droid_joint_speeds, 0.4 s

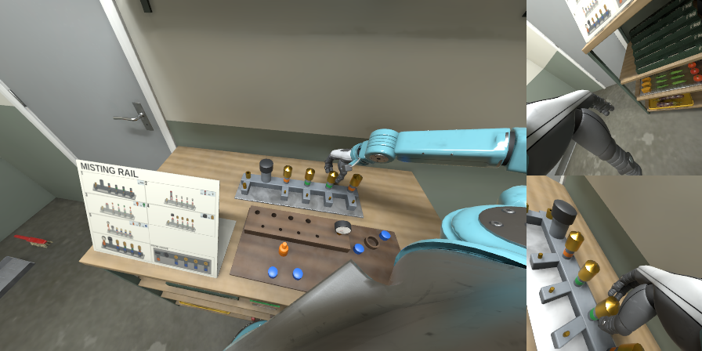R joints 66 98 -86 117 50 -40 55, 386 -495 969, -1 -1 -100, 97 -25 -1, 39, tips 15 20 124, 24 73 125, 6 74 126. L joints -59 35 12 113 22 -15 15, 150 400 754, 0 0 -100, -100 0 0, 96, tips 15 12 123, 21 -106 124, 4 -106 125. Torso joints 373. Base. Head -30 46. Camera 117 -40 1431, 61 -35 -71, -50 -87 0

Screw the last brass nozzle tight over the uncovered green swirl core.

[-0.16, 0.00, 0.16, -0.40, 1.74, 0.39, -2.49, 0.59, 0.000, 0.000, 0.000, 0.000, 0.000, 0.000, 0.000, 0.000, 0.000, 0.00, 0.00, 0.00, 0.00, 0.00, 0.00, 0.00, 0.00, 0.000, 0.000, 0.000, 0.000, 0.000, 0.000, 0.000, 0.000, 0.000, 0.000, 0.000, 0.000, 0.000, 0.00, 0.00]
